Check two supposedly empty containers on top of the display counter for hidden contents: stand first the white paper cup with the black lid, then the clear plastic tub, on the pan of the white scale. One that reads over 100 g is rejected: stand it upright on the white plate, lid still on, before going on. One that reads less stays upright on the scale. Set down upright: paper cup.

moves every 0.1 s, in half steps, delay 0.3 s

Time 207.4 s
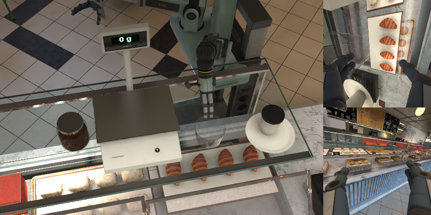C553 R398870672464507407408479534126t500425646i512574647m488574647e445869725 L545838494505591459490542590102t500561646i512441647m488441647e546799537

hold
hold
hold
L499488496498496502500t500506500i500494500m500494500
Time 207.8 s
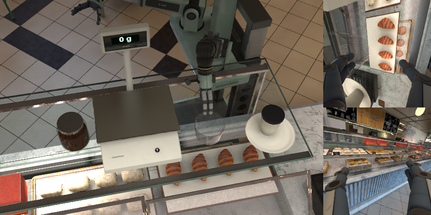C553 R398870672464507407408479534126t500425646i512574647m488574647e445869725 L545838497505591459491542590102t500561646i512441647m488441647e546799541

L500478490497490505500t500514499i500485499m500486499
L501472486496480509500t500527491i500472490m500472490
L501472482492470514500m500477491
L501476482489464518500i500486493
L501482482488460521500t500504497
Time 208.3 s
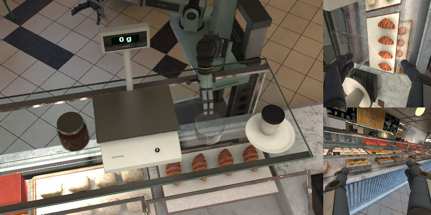C553 R398870672464507407408479534126t500425646i512574647m488574647e445869725 L545837497504591458489542590116t500567646i512434647m488435647e547798540

L501486484488458523500t500503498
L503488483488456523500t500501499m500499499
L503488483488456523500
L501488484488456525500
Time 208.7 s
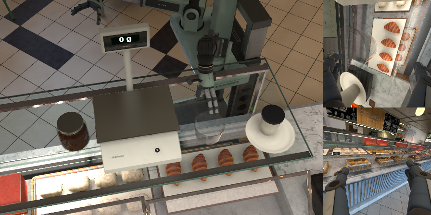C553 R398870672464507407408479534126t500425646i512574647m488574647e445869725 L545833494504589455470544584126t500588637i512412638m488412638e547796539

L501490486488458525500
L501490486486458525500
L501492486486458525500
L501492486487460527500
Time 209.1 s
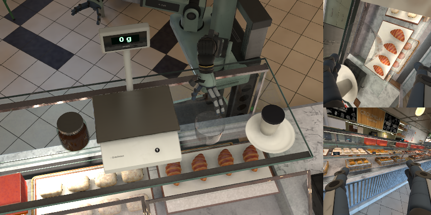C553 R398870672464507407408479534126t500425646i512574647m488574647e445869725 L545831491505587450445544571126t500589636i512412638m488412637e547796539

L501492484489460527500
L501492484489460529500
L501492484489460529500
L501492486487460529500
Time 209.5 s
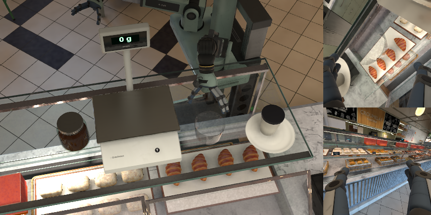C553 R398870672464507407408479534126t500425646i512574647m488574647e445869725 L545830489505584445425539553126t500589636i512412638m488411637e547796540

L503492485487460529500
L503492485487462529500
L503492485488462531500
L503492485488462531500
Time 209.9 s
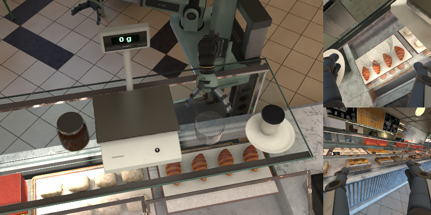C553 R398870672464507407408479534126t500425646i512574647m488574647e445869725 L546829486504581441410529533126t500589636i512412638m488411637e548797540

L501492486489464530500
L501492486489468529500
L502494489492474522500
L500496492493482516500
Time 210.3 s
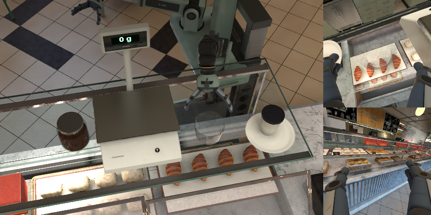C553 R398870672464507407408479534126t500425646i512574647m488574647e445869725 L546828484504578437402515512126t500589636i512412638m488411637e548798540

hold
hold
hold
hold
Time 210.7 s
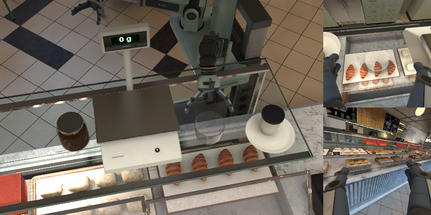C553 R398870672464507407408479534126t500425646i512574647m488574647e445869725 L547827482504575434400502496126t500589636i512412638m488411637e549798540

hold
L500500500t500499501i500502501m500501501
L501506496t500496502i500505502m500504502
L501522484500498500500t500499500i500502501m500501501
L502538467t500497502i500503502m500503502
L503546461t500493506i500502502m500504503
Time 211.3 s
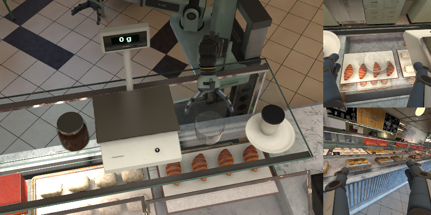C553 R398870672464507407408479534126t500425646i512574647m488574647e445869725 L547827481504574433400500494126t500589636i512412638m488412637e548799540

L503544461500500500500i500503502m500505503
L502534469t500496503i500503503m500504503
L500524480t500497501i500503503m500504503
L500512488i500504503m500504503
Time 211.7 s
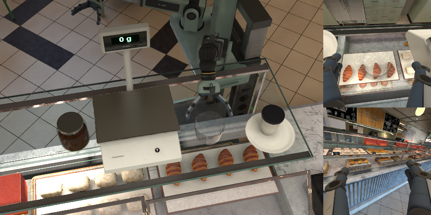C553 R398870672464507407408479534126t500425646i512574647m488574647e445869725 L547832477505574433400500493126t500585639i512416640m488415640e549803537

Lt500497501i500502501m500502501
Lt500494503i500505502m500504502
Lt500501499m500503501
Lt500499500i500506502m500505502
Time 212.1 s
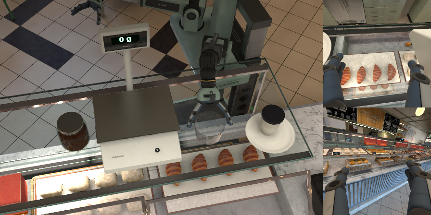C553 R398870672464507407408479534126t500425646i512574647m488574647e445869725 L547837473504574433400500493126t500579643i512419643m488420643e549806533

Lt500499501i500504502m500504502
Lt500497502
Lt500496501i500507501m500507501
Lt500496501
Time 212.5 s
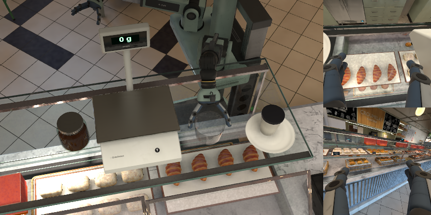C553 R398870672464507407408479534126t500425646i512574647m488574647e445869725 L547837473504574433400500493126t500577644i512424645m488424645e549807533

Lt500495500i500505500m500505500
Lt500495500i500505500m500504500
Lt500496500i500505500m500504500
Lt500501500i500500501m500504500
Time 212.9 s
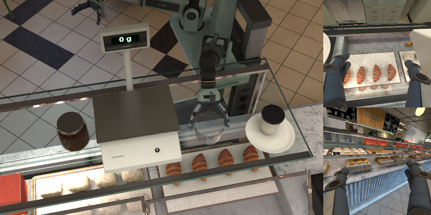C553 R398870672464507407408479534126t500425646i512574647m488574647e445869725 L547837473504574433400500493125t500573645i512431647m488431647e549807533

Li500499500m500504499
Lm500504499
Lt500497501i500501500m500500501
Lt500492502i500504501m500502501
Lt500489503i500507502m500506502
Lt500490502i500508502m500508501
Li500510502m500509502
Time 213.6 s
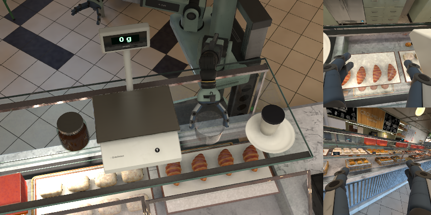C553 R398870672464507407408479534126t500425646i512574647m488574647e445869725 L547837473504574433400500493119t500571645i512433646m488437646e549807533

L498490502
L498478502
L493458507500504500500i500509502
L490442512500506500500
L489440516500508500500
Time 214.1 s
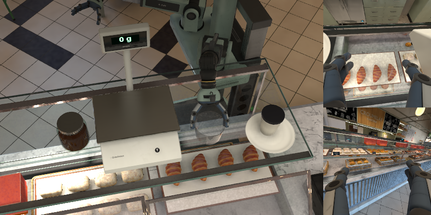C553 R398870672464507407408479534126t500425646i512574647m488574647e445869725 L547837473504574433400500493115t500568646i512434647m488438647e549807533

L488448514500508500500
L492466512
hold
hold
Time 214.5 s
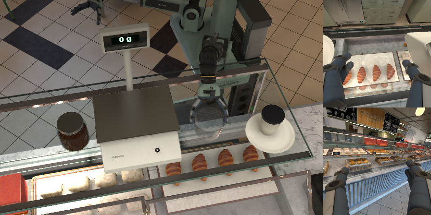C553 R398870672464507407408479534126t500425646i512574647m488574647e445869725 L546830474503574433400500496115t500568646i512434647m488438647e549800534

hold
hold
L496488501500504500500
L490476502500508500500
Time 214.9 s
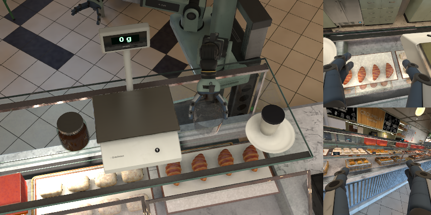C553 R398870672464507407408479534126t500425646i512574647m488574647e445869725 L545826476501574433400500498115t500568646i512434647m488438647e549797535

L481452506500514500500
L471430510500522500500
L456410512500530500500
L437400514498536500500
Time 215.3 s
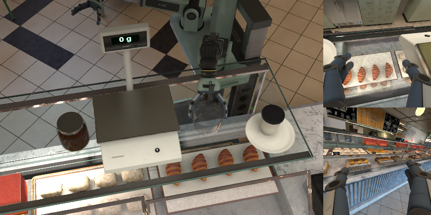C553 R398870672464507407408479534126t500425646i512574647m488574647e445869725 L544824476500574433400500501115t500568646i512434647m488438647e549796535

L415410512498540500500
L396428511500542500500
L379454509500540500500
L371478508500536500500
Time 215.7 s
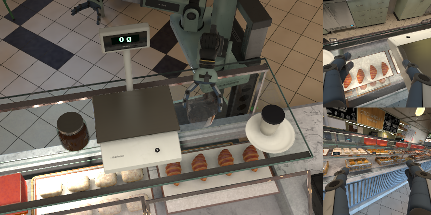C553 R398870672464507407408479534126t500425646i512574647m488574647e445869725 L537811477489574434401500516115t500568646i512434647m488438647e548785535

L368496511500530500500
L368506513500524502500
L377510517500518502500
L391512517500514502500
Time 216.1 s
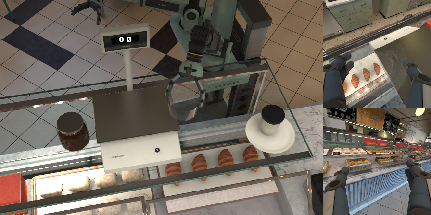C553 R398870672464507407408479534126t500425646i512574647m488574647e445869725 L518804479476574438407500537115t500568646i512434647m488438647e540776533

L414520516
L437526512498506500500
L461528509
L479522506
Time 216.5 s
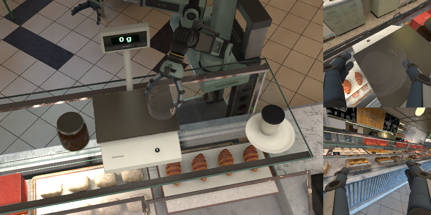C553 R398870672464507407408479534126t500425646i512574647m488574647e445869725 L499805481469574441411500546115t500568646i512434647m488438647e527777533

L491516504
L496512501t500494502i500507502m500506501
Lt500498501i500502501m500502501
Lt500501500i500499500m500499500
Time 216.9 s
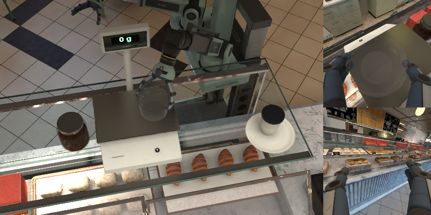C553 R398870672464507407408479534126t500425646i512574647m488574647e445869725 L493810482468574441412500547115t500568646i512434647m488438647e521781535

Lt500503500i500497500m500497500
Lt500504500i500495500m500495500
Lt500515494i500485495m500482495
Lt500517492i500483492m500480492
